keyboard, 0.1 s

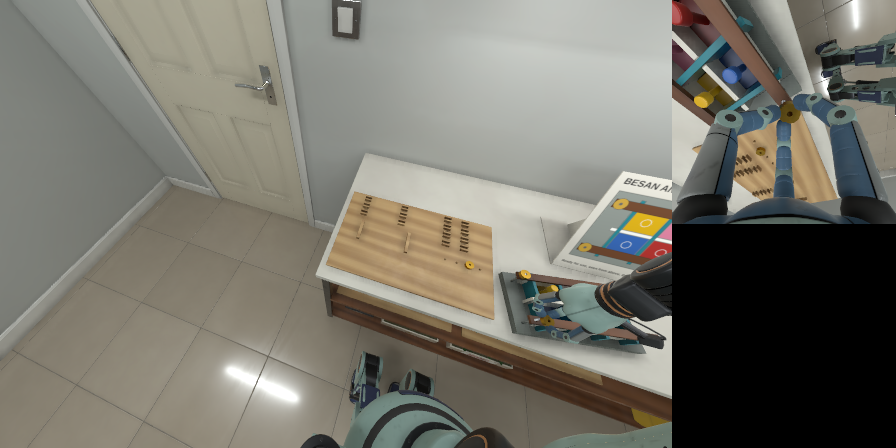R 501 566 99, 1 100 0, -96 1 -30, 16, tips 0 -12 144, 24 6 148, -9 5 143. Base. Head 19 58. Camera 1473, 0 84 54, 100 0 0

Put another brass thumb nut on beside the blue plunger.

> d1 x8 thumb 1 -1 0 index -2 3 0 middle -1 -1 1
